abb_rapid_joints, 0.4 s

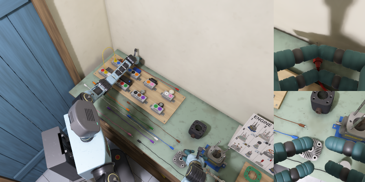R joints 48 55 -18 104 84 -89 74, 541 -259 284, 44 47 -77, 74 -68 0, 12, tips 19 -14 109, 19 14 109, -19 15 109, -19 -15 109. L joints 37 36 8 50 0 -58 119, 572 675 41, 37 56 -74, 79 -61 -7, 0, tips 19 4 111, 19 -7 111, -19 -7 111, -19 5 110. Torso joints 698. Base. Camera 178 -423 1408, 18 50 -85, 92 -38 -3
T_ROB_R: MoveAbsJ [47.8,54.5,-17.9,103.6,83.8,-89.3,74.4], vmax, fine, tool0;
T_ROB_R: g_MoveTo 12.2;
T_ROB_R: Set_thumb [18.6,-14.1,109.1];
T_ROB_R: Set_index [18.6,14.3,109.3];
T_ROB_R: Set_middle [-18.6,14.6,109.3];
T_ROB_R: Set_ring [-18.6,-14.6,109.2];
T_ROB_L: MoveAbsJ [36.7,36.0,7.6,49.8,0.1,-58.3,119.2], vmax, fine, tool0;
T_ROB_L: g_MoveTo 0.0;
T_ROB_L: Set_thumb [18.6,4.0,110.5];
T_ROB_L: Set_index [18.6,-6.5,111.0];
T_ROB_L: Set_middle [-18.6,-6.9,111.1];
T_ROB_L: Set_ring [-18.6,4.9,110.4];
Set_torso [698.1];
Set_base [0.0,0.0,0.0];

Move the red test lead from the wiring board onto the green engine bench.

T_ROB_R: g_MoveTo 11.8;
T_ROB_R: Set_thumb [18.6,-13.3,108.8];
T_ROB_R: Set_index [18.6,14.3,109.2];
T_ROB_R: Set_middle [-18.6,14.9,108.8];
T_ROB_R: Set_ring [-18.6,-15.3,109.4];
T_ROB_L: MoveAbsJ [30.5,39.2,11.2,74.8,6.7,-71.8,117.6], vmax, fine, tool0;
T_ROB_L: Set_thumb [18.6,-2.5,105.6];
T_ROB_L: Set_index [18.6,4.1,102.6];
T_ROB_L: Set_middle [-18.6,2.6,102.7];
T_ROB_L: Set_ring [-18.6,-4.5,103.0];
